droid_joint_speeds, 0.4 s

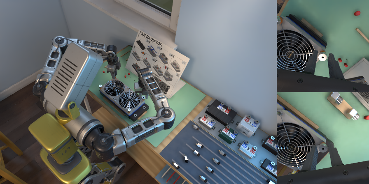R joints 90 25 -89 89 90 -91 -165, 473 -78 884, 0 0 -100, 75 -66 0, 27. L joints 105 38 -111 92 -79 78 165, 484 187 884, 1 0 -100, 91 42 1, 27. Torso joints 336. Base. Camera -138 -571 1938, 46 41 -79, 66 -75 0

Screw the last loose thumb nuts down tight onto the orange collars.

[0.01, 0.01, -0.02, 0.01, 0.01, 0.02, 2.19, 0.89, -0.06, 0.02, 0.10, -0.01, -0.03, 0.06, -2.19, 0.89, -0.001, 0.000, 0.000, 0.000]
